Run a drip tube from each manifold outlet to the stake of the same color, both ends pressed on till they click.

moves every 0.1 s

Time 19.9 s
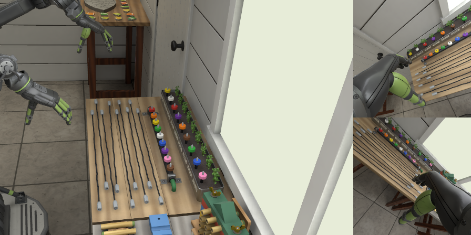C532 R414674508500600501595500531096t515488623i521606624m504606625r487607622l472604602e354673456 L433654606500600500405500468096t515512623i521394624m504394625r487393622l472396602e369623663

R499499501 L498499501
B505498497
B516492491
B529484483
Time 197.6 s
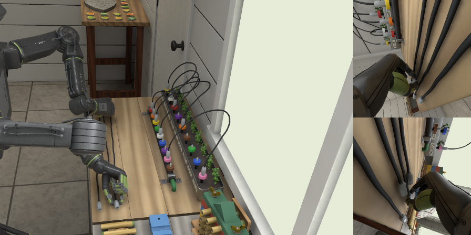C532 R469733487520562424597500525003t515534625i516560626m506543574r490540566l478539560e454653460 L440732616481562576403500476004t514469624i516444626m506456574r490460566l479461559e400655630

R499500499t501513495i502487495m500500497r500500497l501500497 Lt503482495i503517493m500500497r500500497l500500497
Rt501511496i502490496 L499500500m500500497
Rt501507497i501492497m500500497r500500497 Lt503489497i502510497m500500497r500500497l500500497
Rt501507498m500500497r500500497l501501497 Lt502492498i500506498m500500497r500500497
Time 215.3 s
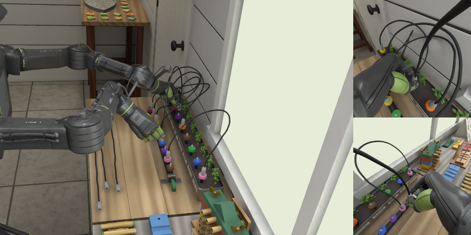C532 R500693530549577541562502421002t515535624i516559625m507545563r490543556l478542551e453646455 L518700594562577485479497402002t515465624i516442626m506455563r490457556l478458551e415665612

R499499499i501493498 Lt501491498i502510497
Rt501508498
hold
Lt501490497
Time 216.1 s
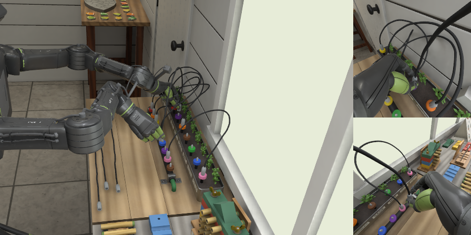C532 R500693530549577541562502421002t515535624i516559625m507545563r490543556l478542551e453646454 L518702594561578485479497402002t515465624i517442626m507455563r490457556l478458551e415666612

L499506501500500502500t502482494
L499504500
L499503499
L499504499
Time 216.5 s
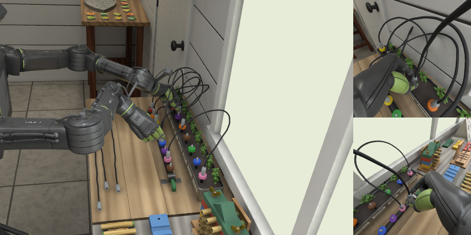C532 R500693530549577541562502421002t515535624i516559625m507545563r490543556l478542551e453646454 L518704595560579485479497402002t515465625i516442626m507455563r490457556l478458551e415667612

L498504500
L498503500
Lt502480493i503520492
Lt503477491i505524490
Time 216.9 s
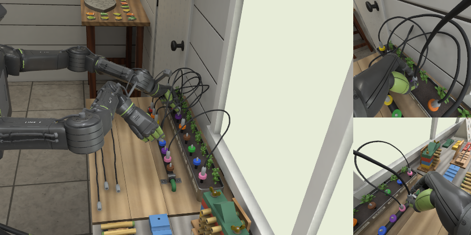C532 R500693530549577541562502421002t515535624i516559625m507545563r490543556l478542551e453646454 L518705595560578485479497402002t515465625i516442626m507455563r490457556l478458551e415668612

Lt503473489i505527487
Lt504470487i506530485
Lt504466484i507533482
L500500499501500504500t505463482i507536480
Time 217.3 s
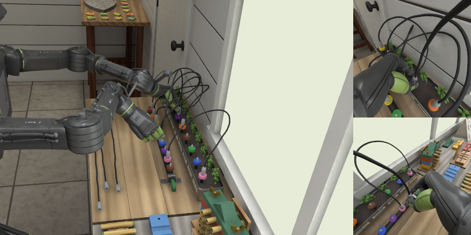C532 R500693530549577541562502421002t515535624i516559625m507545563r490543556l478542551e453646455 L518705595560579485479497402001t515465624i516443626m507455563r490457556l478458551e415668612

L500500499502500509500
L501500499502500512500m500500499
L501500498503500513500
L500503499502500510500
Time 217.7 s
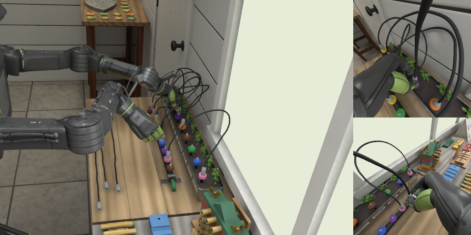C532 R500693530549577541562502421002t515535624i516559625m507545563r490543556l478542551e453646455 L519705594546588488479498402001t515465624i516443626m507455562r490457556l478458551e419665605

L498506499
L497509499
L496512499
L496513499
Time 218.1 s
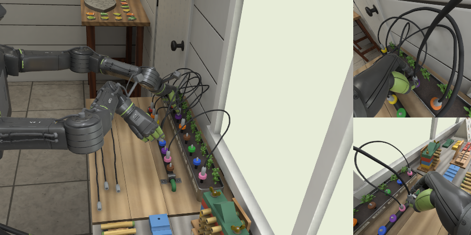C532 R500693530549577541562502421002t515535624i516559625m507545563r490543556l478542551e453646455 L519706594546588489479498402001t516464624i516443626m507455562r490457556l478458551e420665604

L497512499500500502500
hold
hold
hold
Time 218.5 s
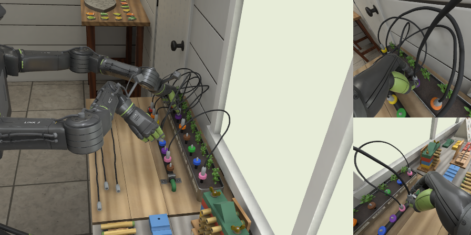C532 R500693530549577541562502421002t515535624i516559625m507545563r490543556l478542551e453646455 L519706594546588489479499402001t516464624i516443626m507455562r490457556l478458551e420665604

hold
L497514498
L497517498
L497518498e500503498
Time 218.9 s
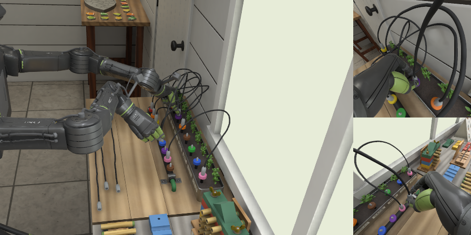C532 R500693530549577541562502421002t515535624i516559625m507545563r490543556l478542551e453646455 L518707594546588489480499402000t516464624i516443626m507455562r490457556l478458551e420666604

L497516498e502503497
L497516498
hold
hold
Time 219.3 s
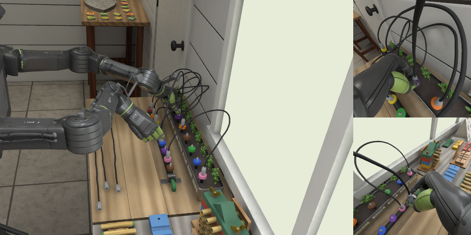C532 R500693530549577541562502421002t515535624i516559625m507545563r490543556l478542551e453646455 L518707594546588489479499402000t517464624i517443626m507455562r490457556l478458551e420665604

hold
hold
R501502505 L498507498t503466483i507535480m500500501
R502505510 L498499498t501479491i504521490m500500502r500501502l501501502
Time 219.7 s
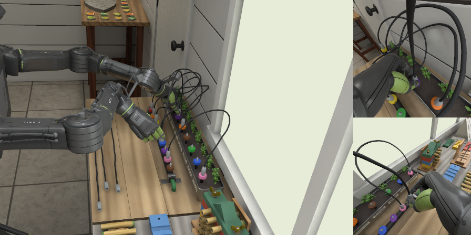C532 R500694531549577541562503421002t515535624i516559625m507545563r490543556l478542551e453647455 L518707594545589489479499402001t516464624i516442626m507455563r490457556l478458551e420665604

R504507516 L498498498t499499498i500501497m500500506r500502506l501502506
R503507518 L496497498t499509500i499490499m500501510r500502509l500502505
R502507519 L488490500t499511500i499489500
R503508519 L480481503t499511501i499490501r500500504l500500502
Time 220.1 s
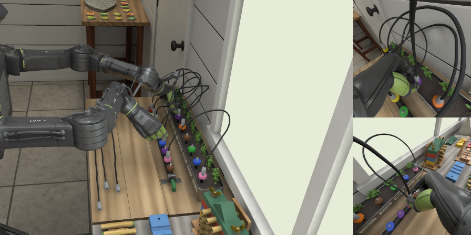C532 R503698539549577541562503421002t515535624i516559625m507545563r490543556l478542551e454649463 L516705594544589489479498402013t515473624i515433625m507456573r490460565l478461556e419664606

R504509519 L471472508t500504500i500494500m500500502r500500502
R504511519 L466468511i500497500l501500502
R504514517e498518519 L464466515e476483530
R503516515e498520517 L465467517i500501500l500500502
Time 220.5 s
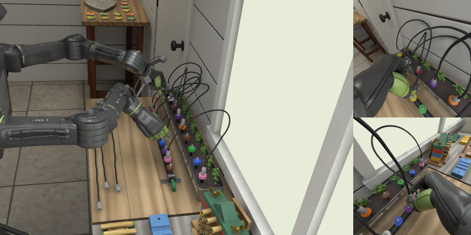C532 R505704547548577541562503421002t515535624i516559625m507545563r490543556l478542551e453655472 L502692601544589489479498402018t515475624i515429625m507456574r490460566l479461558e411659619

R502516511 L467469516i500503500l500500501
R502514507 L471472514
R501512504 L478478511
R500509502 L486485507
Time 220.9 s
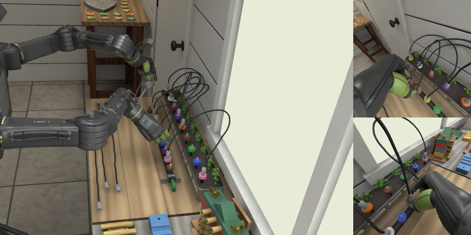C532 R505710551549577541562503421002t515535624i516559625m507545563r490543556l478542551e453660476 L491681607544589489479498402016t515475624i515431625m507456574r490460566l478461559e401654628

Re499509502 L493492502i500501500
hold
hold
L499500499
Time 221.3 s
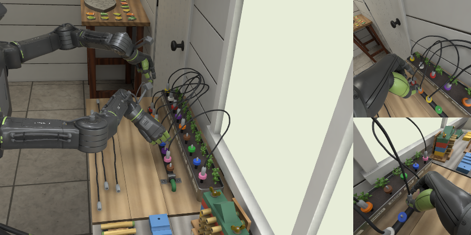C532 R506711551549577541562503421002t515535624i516559625m507545563r490543556l478542551e453662476 L490680608544589489479498402016t515475624i515432625m507456574r490460566l478461559e400653629

hold
hold
R495502497501500499500t501509497i501490497m500500501
R492504496t502515495i503485494r500500501
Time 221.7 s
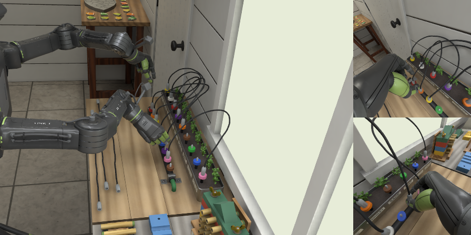C532 R505712551549577541562503421002t515535624i516559625m507545563r490543556l478542551e453662476 L490680608544589489479498402016t515475624i515432625m507456574r490460566l478461559e400653629

R494503496t502516495i503484494e500509496
Re500506500
Rm500500499r499500499
hold
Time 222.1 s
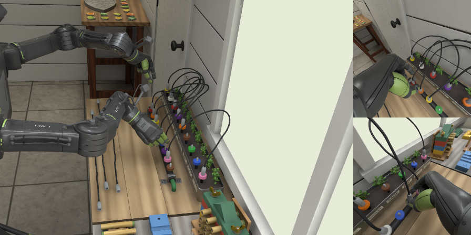C532 R504712550549577541562503421002t515535624i516559625m507545563r490543556l478542551e453664475 L490680608544589489479498402016t515475624i515432625m507456574r490460566l478461559e400653629

hold
hold
hold
R500499499
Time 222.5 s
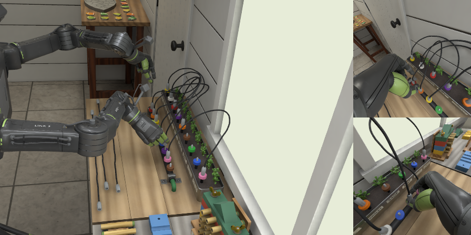C532 R504712550549577541562503421002t515535624i516559625m507545562r489543556l478542551e453664475 L490680608544589489479498402016t515475624i515432625m507456574r490460566l478461559e400653629

R500500499499500500500
R500502499498500500500
R500504499
R499504499
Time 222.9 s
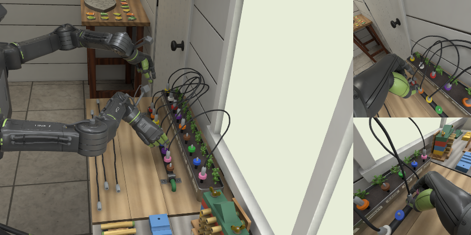C532 R504713550549577540562502421002t515535624i516559625m507545562r489543556l478542551e453665476 L490680608544589489479498402016t515475624i515432625m507456574r490460566l478461559e400653629

R499504499
R499504499
R499504498
hold
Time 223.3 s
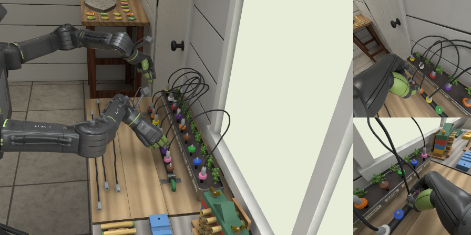C532 R504715550549577540562502421002t515535624i516559625m507545562r489543556l478542551e452666476 L490680608544589489479498402016t515475624i515432625m507456574r490460566l478461559e400653629

hold
Rt503519493i503481493
Rt503523491i503478491
R500500499499500501500t504528488i504473487
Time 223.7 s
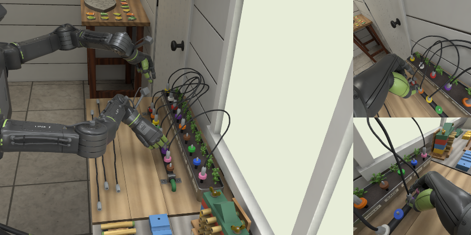C532 R504716550549578540562502421001t515536624i522558625m507545562r489543556l478542551e452666476 L490680608544589489479498402016t515475624i515432625m507456574r490460566l478461559e400653629

R501499500496500505500t504531485i502470484
R502498500493501508500t505534483i500468481
R502499500491500510500t507534483i504468482
R501499500491500511500
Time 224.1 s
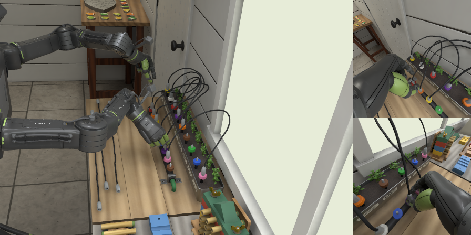C532 R505715551539587531561501421000t515536624i517558625m507545562r489543556l478542551e452665480 L490680608544589489479498402016t515475624i515432625m507456574r490460566l478461559e400653629

R500502499
R498506499498500502500
R497510498e499502505
R497513498
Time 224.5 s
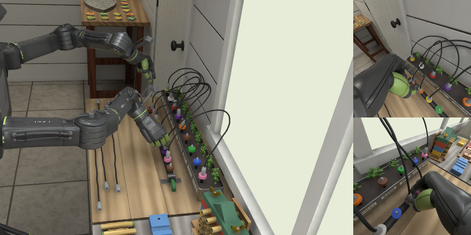C532 R505716550536589528561500421000t517536624i517558625m507545562r489543556l478542551e451664483 L490680608544589489479498402016t515475624i515432625m507456574r490460566l478461559e400653629

R497511499
hold
hold
hold
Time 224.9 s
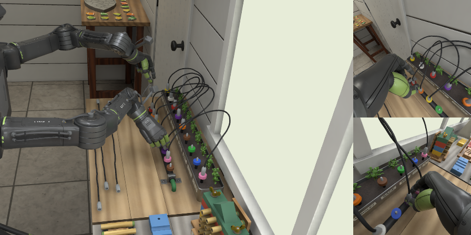C532 R505717550537588529561500421000t519536624i517558625m507545562r489543556l478542551e451664483 L490680608544589489479498402016t515475624i515432625m507456574r490460566l478461559e400653629

hold
hold
R496513500
R496516500
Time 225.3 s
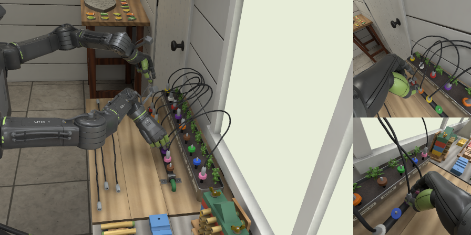C532 R505717550537588529561500421000t519536624i517558625m507545562r489543556l478542551e451664483 L490680608544589489479498402016t515475624i515432625m507456574r490460566l478461559e400653629

R495517500
R496518500
hold
hold
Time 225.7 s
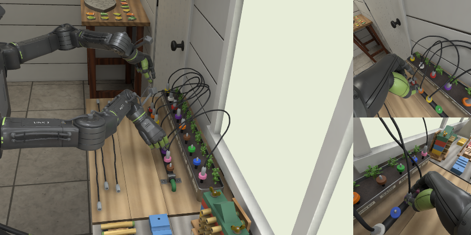C532 R504718550538588529561500421000t521537624i517558625m507545562r489543556l478542551e451665483 L490680608544589489479498402016t515475624i515432625m507456574r490460566l478461559e400653629

hold
hold
hold
hold
hold
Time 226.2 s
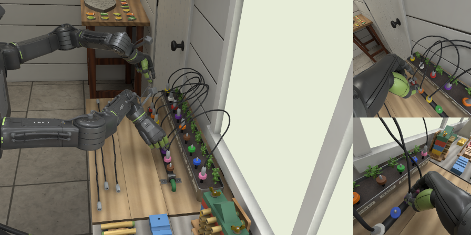C532 R504718550538588529561500421000t521537624i517558625m507545562r489543556l478542551e451665483 L490680608544589489479498402016t515475624i515432625m507456574r490460566l478461559e400653629

R498506501t499525489i504475488 L495503503503503503500t500496500i500503500
R498499500t499509497i501491497 L489506506506506506500t501493499i501508498r500500499
R498498500500500502500t500499500i500501500 L482509510509509509500t500497500i500503500r501500500
R497497499t501497500i500503500 L477510511512511511500t501491498i501510498m500500499r500500499l501500499
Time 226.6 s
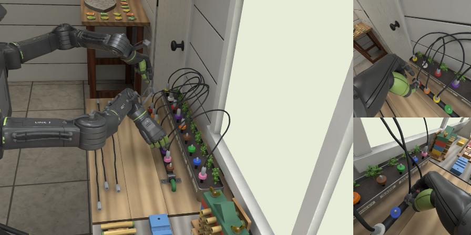C532 R504718550536589528561500421002t520536624i516560625m507545562r489543556l478542551e451665483 L486683611536593493471504404008t515470624i516437624m507456574r490460566l478461559e397653631

R490490494t501495500i500504500 L474511512513512513500t500502501i499497501m499500501r500500501l501500500
R483481487499499500500t497490500i499508500m500499505r500500503l501498503 L474512512513512513500t501491498i501509498m500500499r500500499l500500499
R476472477494496502500t496492501m500499506r500499504l500499503 L475512511513513513500t499504501i499495501m500500501r500500501l500500501
R472469471488492505500t495495500i499504500m500501507r501498507l500499504e506475476 L476513511513513513500e492501504
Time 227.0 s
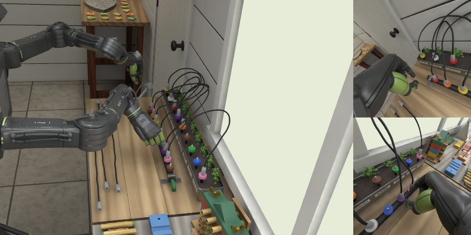C532 R498711545534591526563498423014t519527624i516568625m507544566r490542558l478541553e453661476 L474689618518598508452516414001t516465623i516442624m506456573r490460566l479461559e390654636

R476472471482487507500m500500506r500499504l500499502 L477513512512512513500e486498507
R480477474478485508500i500499500m500500502r500501504l501498504 L477514512512512513500e484498508
R481481476476484508500t499500500m499500502r500500502e499471492 L478513511513512513500e486500506
R482481477477483508500m499500502r500500502l501499503e496462495 L480512509513512512500r500500499
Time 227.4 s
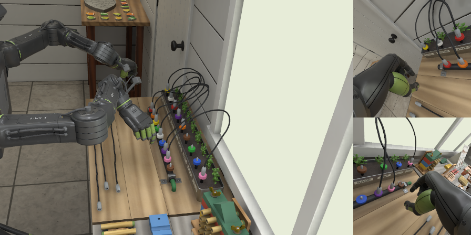C532 R489702534522597507577487437015t516526624i515569625m507544571r490542563l478539557e453648469 L465695623504597522436520426010t515471624i515436625m507456574r490460567l479461560e384653640

R483486476477484508500m500499503e494462496 L481512507512512512500
R483490477477484508500m500500502r500499501l500500501e494471498 L483511507513512513500
R485500480476484508500r500499501e496485501 L484511507513513513500
R486510482476484508500m500500501e498495505 L483512506513513513500
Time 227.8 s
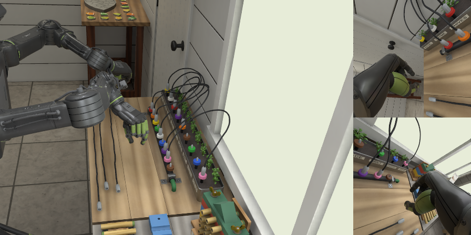C532 R481697524513596476591479465015t515526624i515568625m506544573r490541565l479539559e451636468 L457700628493591542420520443010t515471624i515436625m507456574r490460566l479461560e380654642

R487515484476484508500r500500501 L483512507512512513500
R487516485477484508500 L483512507512512513500
R486518485477483508500 L483512507513512513500
R486518484477484507500 L483512506513512512500
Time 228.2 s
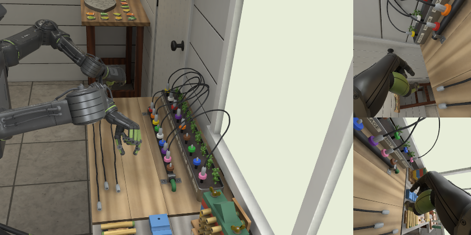C532 R475704516512584447599484496015t515526624i515568625m506543574r490540566l478539559e451636471 L450706633487579560408513463010t515471624i515436625m507456574r490460566l479461560e375655643

R488516484478485507500 L484511506512511511500
R489514487481487506500 L485510505510510510500
R491511490486490505500 L489507504507507508500
R494508492491493503500e499500505 L492504502505505505500
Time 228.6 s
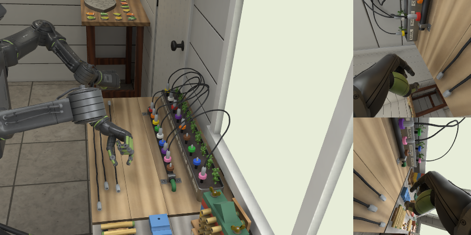C532 R470711509519564426597498522015t515526624i515568625m506543574r490540566l478539559e451638474 L444710637486564576402502481010t515471624i515436625m507456574r490460566l479461560e371656644

R497504495e498497505 L496501500503503503500
R499500498499499500500e499499503 L498500499
hold
R499499499
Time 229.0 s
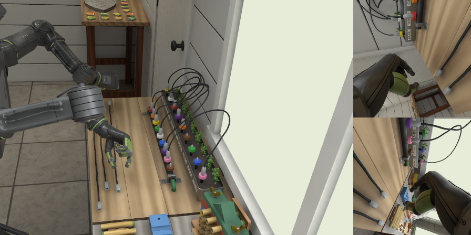C532 R469712508521561424597500526015t515526624i515568625m506543574r490540566l478539559e450638475 L443711637487561578401500483010t515471624i515436625m507456574r490460566l479461560e371656645

R499501499i500499500 L500500499
R498509498t501508498i501491498m500500499r500500499 L500508499
R498518497t500503500i500497500m500501500r500499500 L500518499
R498526496t501511497i501489497m500500499r500500499l501501499 L501526499500499500500e509507498
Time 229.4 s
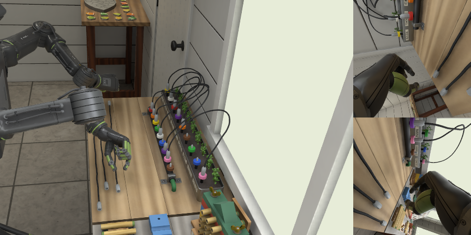C532 R469715508520561424597500526009t516529623i516564625m506543574r490540566l478539559e451641476 L443714637487561578401500483010t515471624i515436625m507456574r490460566l479461560e372658644

R498530496t499498501i499502501m500500501r500500501l501500500 L501529499e512509496
R499528497500500500500t500507499i501492498m500500499r500500499l500500499 L500527499e510511496
R499523497t499494502i499505502m500500501r500500501l500500501 L500523499e508509497
R499516498t499496501i499504501 L499517499
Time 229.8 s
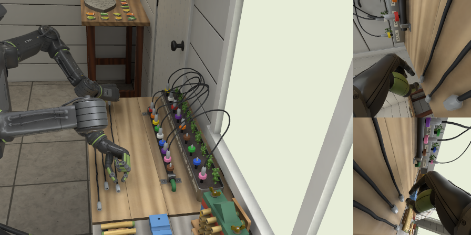C532 R469728507520561424597500525002t515534623i516559624m506544574r490540566l479539559e452649478 L443727638486561578402500482010t515471624i515436625m507456574r490460566l479461560e376662643

R499511498 L499511498
R499507499t500498500 L499506499
R499505499 L500504499
R500504499 L499503499
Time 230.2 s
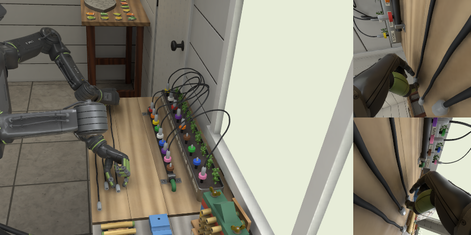C532 R468732507520562424597500525011t515529624i515564626m506544575r490540567l479539560e452652479 L443731637486562578402500482010t515471624i515436625m507456574r490460566l479461560e377664642

R500503499 L499502499
L499501499
R499500499
hold
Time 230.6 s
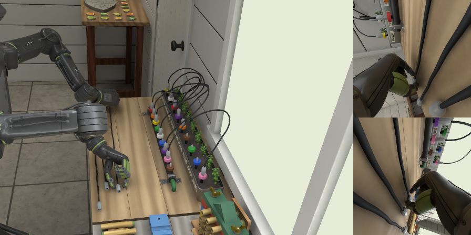C532 R468733507520562424597500525011t515528624i515564626m506544575r490540567l479539560e452653479 L443732637486561578402500482010t514471624i515436625m507456574r490460566l479461560e377664642

hold
Lt501501501
Li500499501
Rt501503501i500497500 Lt501498501i500501501
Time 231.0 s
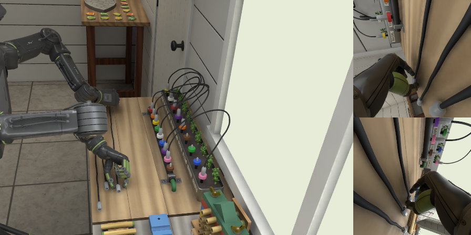C532 R468733507520562424597500525011t514528624i515564626m506544575r490540567l479539560e452653479 L443732637486561578402500482010t514471625i515436625m507456574r490460566l479461560e378664642

Rt501505500i501495500 Lt501494500i501504500
Rt501505500i501495500 L499499499t501493500i501506500
Rt501506500i501494500 Lt501493499i501507499
Rt500505500i500494500 Lt500494500i501507500
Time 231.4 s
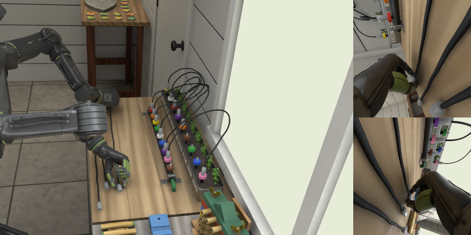C532 R469733507520562424597500525004t515533625i516561626m506544575r490540567l479539560e452653479 L443732637486562578402500482004t515466625i515439626m507456574r490460566l479461560e378664642

Rt501500500 Lt501495498i501506498
Rt501506498i501493497m500500499r500500499 Lt501488496i502513496m500500497r500500498l500500498
Rt501512496i502487495m500500497r500500497l500500497 L499500500t502481493i503519492r500500497
Rt502520493i503482492l501500497 Lt502481493i504520492m500500497r500500497l501500497
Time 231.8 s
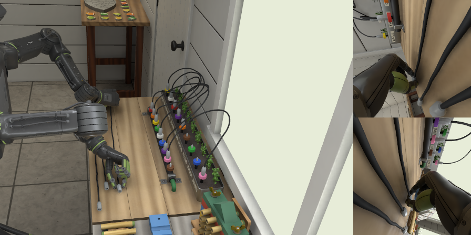C532 R468733507520562424597500525003t515533625i516558626m506544574r490540565l479539559e452653479 L444732637486562578402500482001t515464624i515440626m507456572r490460564l478461558e377664642

Rt502515495i503486495l501500498 Lt502481493i504520492m500500497r500500497
Rt501506498i501494498m500499500r500500501l500500501 Lm500500497r500500497l501499497
Rt500499500i500501500m500500502r500500502 Lm500500497r500500497
Rt500496500i499503500 Lm500500497r500500497l500500498
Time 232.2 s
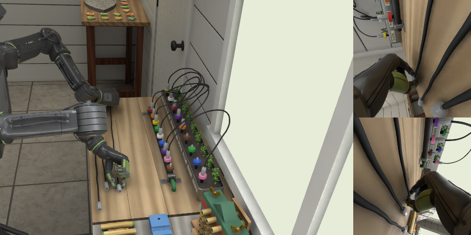C532 R468733507520562424597500525002t515534624i516558626m506543572r490540564l479539558e452653479 L444732638486561578402501482001t515464624i517441626m507456569r490460561l479460555e377664642

R500500499t500495500i499505500l500500501 Lm500500497r500500497l500500498
Rt500494500i499507500
Ri499507500 Lm500500497r500499498l500499498
Ri500506500
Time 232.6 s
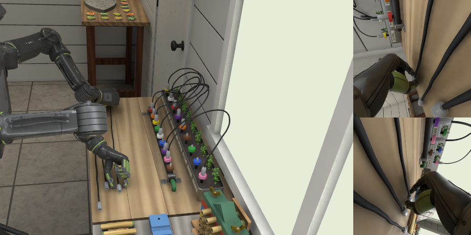C532 R468733507520562424597500525011t514528624i515563625m506544574r490540566l478539559e452653479 L444732638486561578402501482001t515464624i517441626m507456566r491460558l479460553e377664642

Rt501498500i500503500
Ri500499500 Lt503481493m500499498r499499499l500499499
Rt501502500i500499500
R500498498t502508499i501494499m500500499r500500499
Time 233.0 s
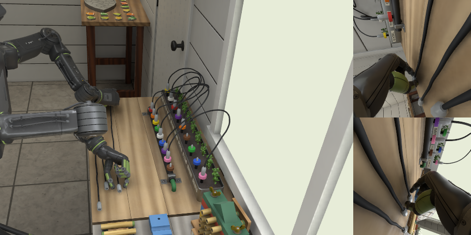C532 R468733507520562424597500525014t514526624i515566625m507544574r490540566l478539559e452653479 L444732638486561578402501482001t515464624i517441626m507455563r490459557l478458551e377664642

R500498496t502510498i501492498m500500497r500500497l501500497 Lr500498499
R500499496t501509498i501493498
Rt499496501i499503501m500500502r500500502l500500501
R500499498t499494502i499505502m500500502r500500502l500500502
